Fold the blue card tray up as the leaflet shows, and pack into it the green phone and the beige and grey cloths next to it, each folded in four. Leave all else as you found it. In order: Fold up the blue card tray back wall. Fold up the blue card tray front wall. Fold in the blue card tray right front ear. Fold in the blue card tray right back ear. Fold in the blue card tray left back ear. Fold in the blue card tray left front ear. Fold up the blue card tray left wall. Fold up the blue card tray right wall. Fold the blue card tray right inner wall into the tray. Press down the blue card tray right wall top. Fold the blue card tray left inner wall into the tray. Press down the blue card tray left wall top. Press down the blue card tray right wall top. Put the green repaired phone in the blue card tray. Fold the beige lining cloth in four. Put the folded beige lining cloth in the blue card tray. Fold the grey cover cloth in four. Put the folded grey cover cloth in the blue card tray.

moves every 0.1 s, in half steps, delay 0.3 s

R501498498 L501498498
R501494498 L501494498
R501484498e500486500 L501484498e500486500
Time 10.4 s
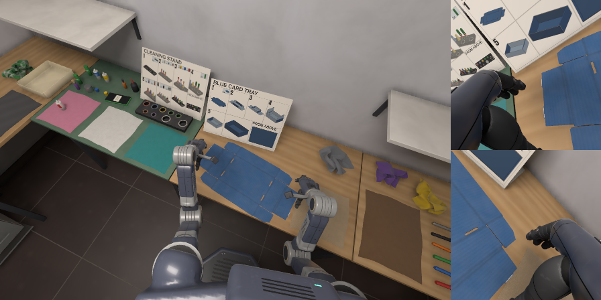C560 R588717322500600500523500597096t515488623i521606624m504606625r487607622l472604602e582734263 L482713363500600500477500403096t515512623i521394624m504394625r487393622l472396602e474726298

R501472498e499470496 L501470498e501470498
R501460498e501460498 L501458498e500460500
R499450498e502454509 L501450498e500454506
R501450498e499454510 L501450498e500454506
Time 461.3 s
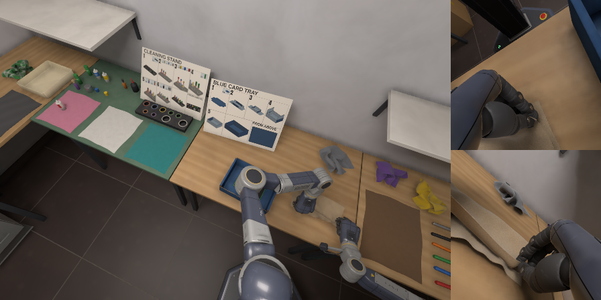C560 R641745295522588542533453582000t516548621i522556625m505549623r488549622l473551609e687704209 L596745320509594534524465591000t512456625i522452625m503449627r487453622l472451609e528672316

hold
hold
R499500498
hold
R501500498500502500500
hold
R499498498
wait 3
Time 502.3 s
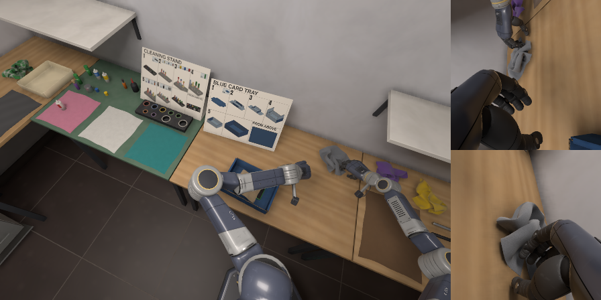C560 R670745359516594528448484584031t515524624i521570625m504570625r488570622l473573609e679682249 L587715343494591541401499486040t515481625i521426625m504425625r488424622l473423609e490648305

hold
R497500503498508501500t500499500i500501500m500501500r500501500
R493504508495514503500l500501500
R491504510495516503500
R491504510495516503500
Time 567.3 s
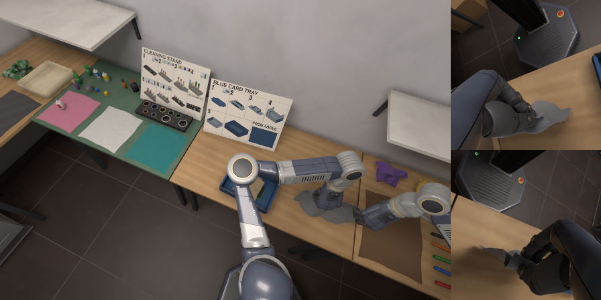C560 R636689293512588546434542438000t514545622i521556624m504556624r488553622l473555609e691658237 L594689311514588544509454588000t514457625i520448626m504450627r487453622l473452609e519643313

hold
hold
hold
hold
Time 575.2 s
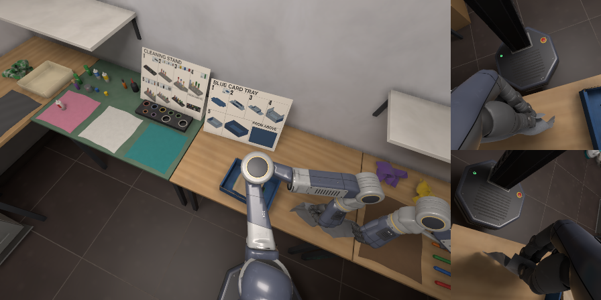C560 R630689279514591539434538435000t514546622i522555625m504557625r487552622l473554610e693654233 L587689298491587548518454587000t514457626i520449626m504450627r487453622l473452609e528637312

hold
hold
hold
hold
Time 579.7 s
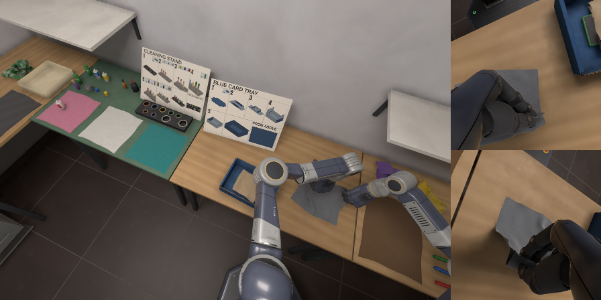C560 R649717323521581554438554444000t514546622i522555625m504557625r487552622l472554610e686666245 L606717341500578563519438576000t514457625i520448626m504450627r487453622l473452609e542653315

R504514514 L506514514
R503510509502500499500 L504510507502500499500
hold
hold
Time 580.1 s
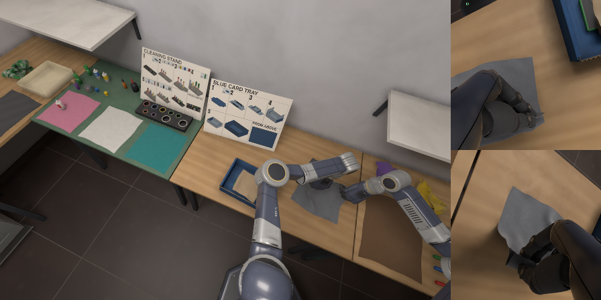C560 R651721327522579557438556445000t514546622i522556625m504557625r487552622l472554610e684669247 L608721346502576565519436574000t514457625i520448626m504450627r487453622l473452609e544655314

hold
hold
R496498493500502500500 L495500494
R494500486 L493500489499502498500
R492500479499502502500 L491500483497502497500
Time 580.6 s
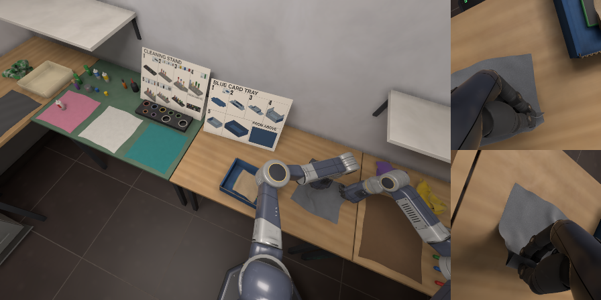C560 R651722328522579557438557446000t514546622i522556625m504557625r487552622l473554610e684669247 L609722346502575566519435574000t514457625i520448626m504450627r487453622l473452609e544656314

R490500472498504501500e510498488 L486500477495500496500e480496504
R487502467498506501500e511498484 L485502474495500496500
R487504467497504503500 L487504475495502496500
R489508467497504503500 L487508475495502494500
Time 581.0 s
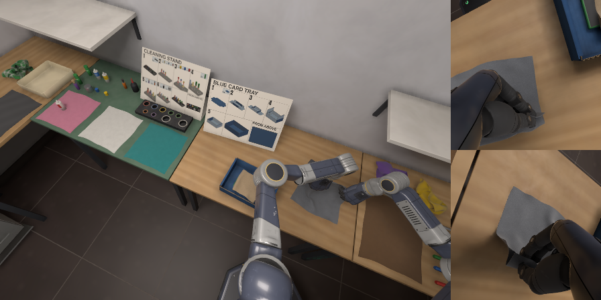C560 R650722325523579556437556447000t514546622i522556625m504557625r487552622l472554610e686669244 L608722343504576564519436575000t514457625i520448626m504450627r487453622l473452609e540655315

R489512467496502501500 L489510476495500494500
R488516469 L488514478493500496500
R488520471494502500500 L488520478493500496500
R489526474494502500500 L487524479493500496500
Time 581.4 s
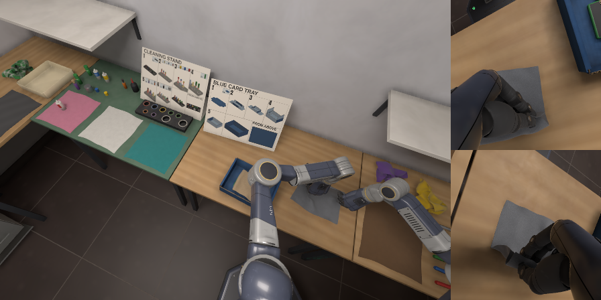C560 R648723319523581554434554447000t514546622i522556625m504557625r487552622l472554610e688670242 L605724339507578562517438576000t514457625i520448626m504450627r487453622l473452609e536656316

R491528474496500499500 L489528480495500496500
R492526472496500499500e502508494 L489528480495500496500
R491526474496500501500e501506496 L489526482495500496500
R490526476496500501500 L491526483494500498500e494510500
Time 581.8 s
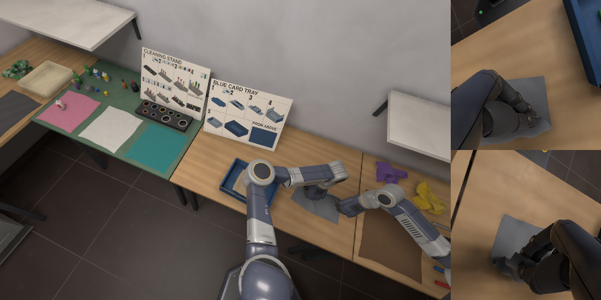C560 R645729312523583551434552446000t514546622i522556625m504557625r487552622l472554610e689674239 L603729333509581558515442580000t514457625i520448626m504450627r487453622l472452609e532660316

R492528477496502501500 L491528483494500498500
R492530477496502501500 L491530483495502496500
R492530479496502501500 L490530484495502496500
R493528481 L491528487494500498500
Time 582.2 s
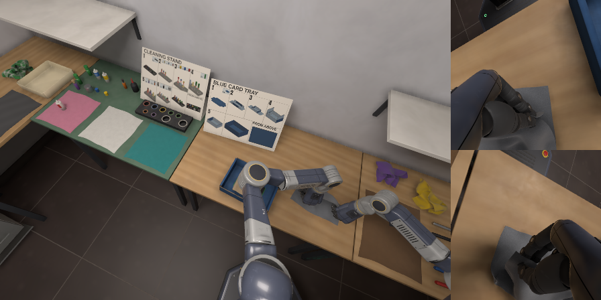C560 R643735307523584548434550444000t514546622i522556625m504557625r487552622l472554610e689676238 L601735329511583554514445582000t514457625i520448626m504450627r487453622l472451609e530663316

R494526484498500501500 L493524489496500499500
R498518487498500501500 L494518492
R498512491498502501500 L493512494498500499500
R499506496
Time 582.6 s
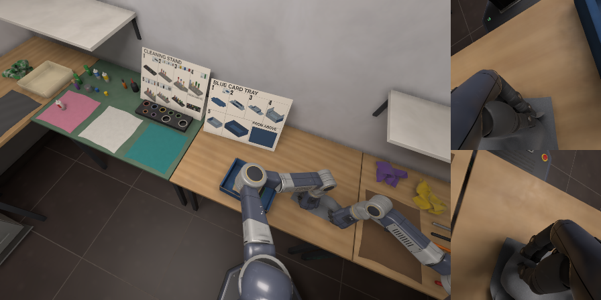C560 R641741303523586546433549444000t514546622i522555625m504557625r487552622l472554610e689679236 L600741326513585551514448584000t514457626i520448626m504450627r487453622l472451609e528667316

R501502498
L498500501
hold
hold
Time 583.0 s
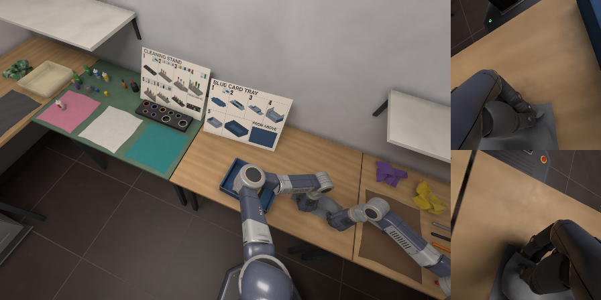C560 R640744301523587545432547443000t514546622i522555625m504557625r487552622l472554610e689680236 L600744324513586550514449585000t514457626i520449626m504450627r487453622l472451609e527669316

R503502497 L496502499
R504504495 L492504498t503473489m501509495
R506502495t502508497i499493497m500497499r500501500l500501500 L493502502t503481493i500511496m500505497r500497500l500498500
R506498500t501496501i499500499m500501500r500505500l500505500 L496498505t502491497i501506498m500502498l501497500
R508496502t501486502i499507500m500506500r500507499l500510500 L498494508t501506499i501493500m500491499r500488500l500489500
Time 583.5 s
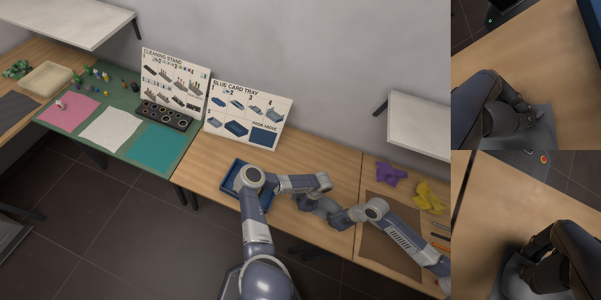C560 R640744301523587545432547443000t514546622i522555625m504557625r487553622l472554610e689681235 L599744324513586550514449585000t514457626i520449626m504450627r487453622l472451609e527669316

R508496502t501487502i499505500m500503500r500507499l501506499 L498494508t501500499i501497500m500499499r500497500l501495500
R505494504t501482502i500511501m500509501r500511499l501511499 L500494506t501508498i500491499m500492499r500492500l501491500
R504494501t500493501i500504500m500504500r500506500l500505500 L499496504t501504499i500497499m500498500r500499500l501499500
R506496493t500493500i500506500m500507500r500507500l500507500 L492496500t500512500i500491500m500490500r500492500l500491500
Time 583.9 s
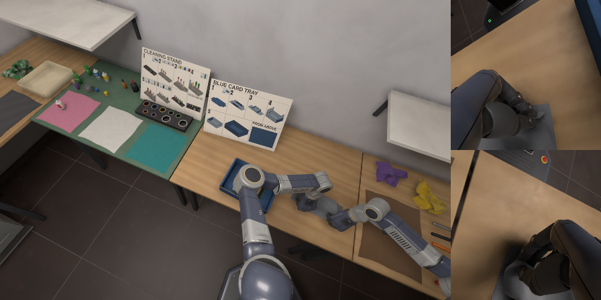C560 R642744301523587544432547443006t515538623i521559625m504560625r487558622l472561610e689681235 L599744325513586550514449585000t514459625i521447626m504446626r487446622l472444609e527669316

R509496484t500498500m500503500r500503500l500503500 L483496495t500504500i500497500m500497500r500496500l500497500
R510496480t500497500i500504500m500504500r500504500l500503500 L479496494t500511500i500490500m500489500r500491500l501492500
R510496480r500502500l500502500 L477498493r500491500l500492500e484496499
R508498480 L478496491e484494499
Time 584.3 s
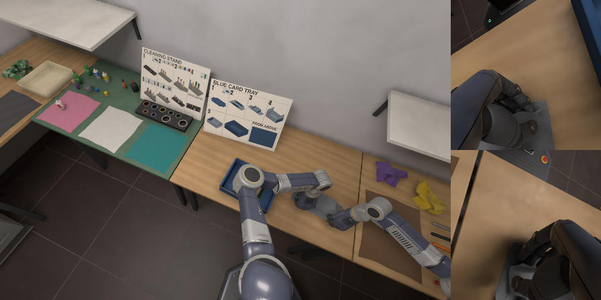C560 R643743301523587544432547443025t515527624i521566625m504567625r487567621l472569609e690680233 L598743326513586550514449585013t515467624i521439625m504439626r487440622l472437610e525669316

R509496478 L476494491m500498500e475490499
R509494476e510494480 L474494490
R509492478e510492480 L476492491
R506486481e508490486 L481484492
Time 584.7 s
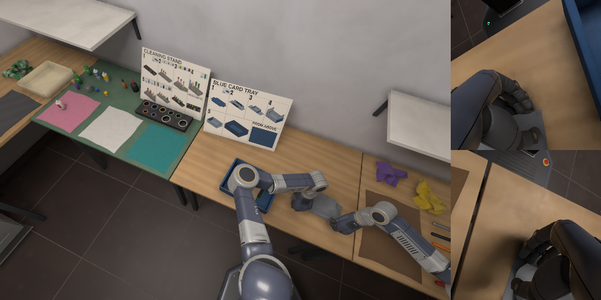C560 R646743296523587545432547443030t515525624i521569625m504570625r487570621l472572609e692680229 L593743324513586550514449585030t515475624i521431625m504431626r487431622l472428610e520667316

R505476485 L485476495
R504470487 L489472497
R503472489 L489474495
R500484492 L493484496
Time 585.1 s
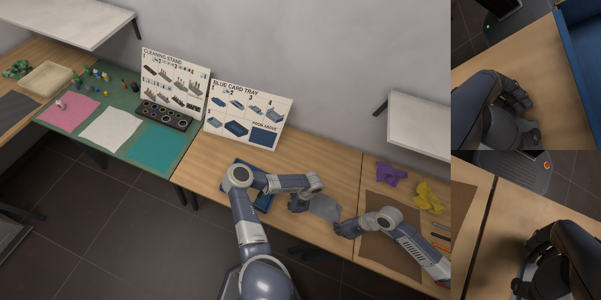C560 R647740292523587545432547443030t515524624i521569625m504570625r487570621l472572609e695678225 L588740323513586550514449585030t515476624i521431625m504431626r487430622l472428610e515665315

R499494496
hold
hold
hold
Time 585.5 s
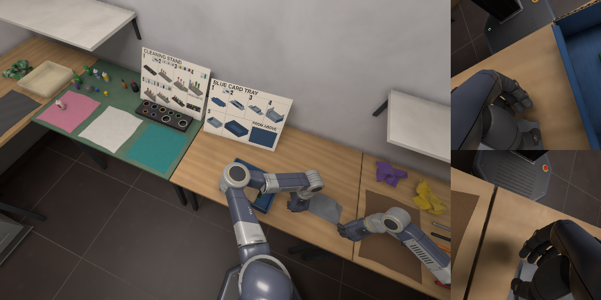C560 R648736290523587545432547443030t515524624i521569625m504570625r487570621l472572609e695677223 L587736322513586550514449585030t515476624i521431625m504431626r487430622l472428610e514663315

L499498498
hold
L501498498
L501498498
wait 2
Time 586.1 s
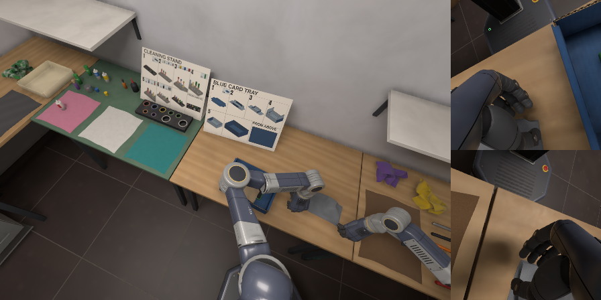C560 R648736290523587544432547443030t515524624i521569625m504570625r487570621l472572609e695676223 L587736322513586550514449585030t515476624i521431625m504431626r487430622l472428610e514663315

R502494499501504502500 L502496499498496499500i500499500m500499500r500499500
R507488498501512504500t500499500i500501500r500501500l500501500 L507492498494490498500t500502500i500498500m500498500r500498500l500498500
R509482497502520507500 L513490498492484498500
R514476496502526509500m500501500 L517490499490480497500t500504500i500497500m500497500r500497500l500497500
R518472497503530511500t500499500 L521488498489474495500
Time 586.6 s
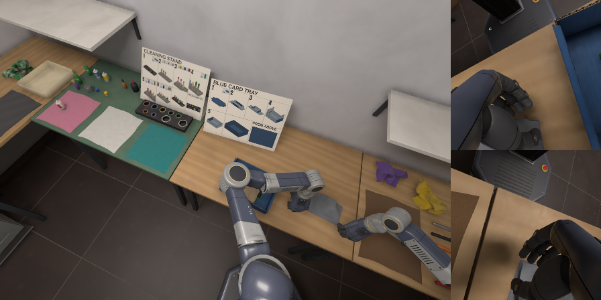C560 R649735290523587544430546445030t515524624i521569625m504570625r487570621l472572609e696677222 L587735322512586549512450586031t515476624i521430625m504430626r487430622l472428610e514664315

R519470499502534513500t500499500i500501500m500502500r500501500l500501500e507498471 L526488497487472494500t500504500i500496500m500496499r500496500l500496499
R519470499502536513500m500501500e506496473 L526490497487470496500
R519472499502536513500t500498500i500501500m500501500r500501500l500502500e504502474 L526492497487470496500t500503500i500497500m500497500r500497500l500496500
R519474499502536513500e505504470 L525494499487470494500i500498500
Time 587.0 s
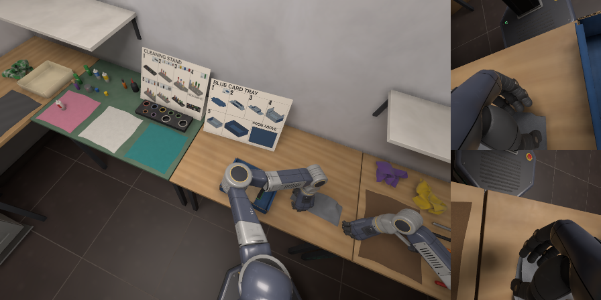C560 R652730289525588541417541462032t515524624i521570625m504570625r487571621l472573609e697677216 L592733322507590544495457590037t515479624i521427625m504427626r487427622l472425610e517665315

R517476499502536513500i500501500m500501500r500501500 L525496499487470494500t500503500i500497500m500497500r500497500l501497500
R516478501502536513500 L525500499487472496500m500498500e516512501
R516482501502534513500t500499500i500501500m500501500r500501500 L527502500487472496500t500503500i500497500m500497500r500497500l500498500e515508500
R516486503502534513500l500501500 L527506500487470494500e515514500
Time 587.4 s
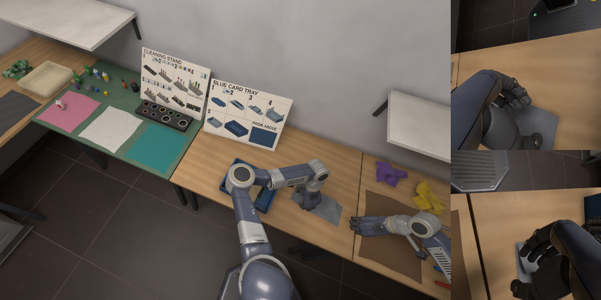C560 R656725289526590535407533484034t515522624i521571625m504571625r487572621l472574609e698677211 L597732322501593536475466591043t515482624i521424625m504424625r487423622l472420609e519667315

R513488504502536513500i500501500m500501500r500501500 L527508500487470494500t500503500i500497500m500497500r500497500l500497500e511518499
R513488506502536513500 L532508499487470494500l500498500
R511488505502536513500t500499500i500501500m500501500 L534508500487472494500t500503500i500497500m500497500r500497500l500497500
R508488507503536511500 L534510500487472494500
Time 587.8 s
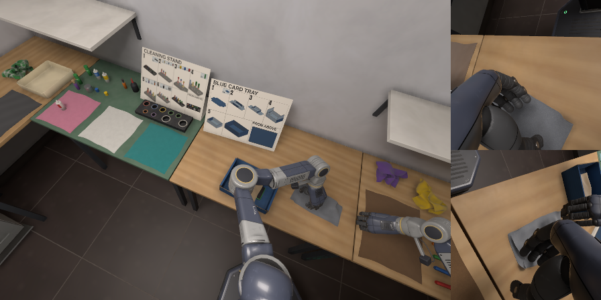C560 R661721290525592529403522514037t515521624i521572625m504573625r487573622l472575609e698679203 L604733321497597524452478585050t515485624i521421625m504421625r487420622l472418609e522671315

R506488508503534511500i500501500m500501500r500501500l500501500 L536512498487470494500t500503500i500497500m500497500r500497500l500498500
R506488508504534514500e498504487 L538512499487470496500
R506490508504536514500t500499500 L538512499487472496500t500503500i500498500m500498500r500498500l500498500
R502490507503532511500 L537512496489474495500
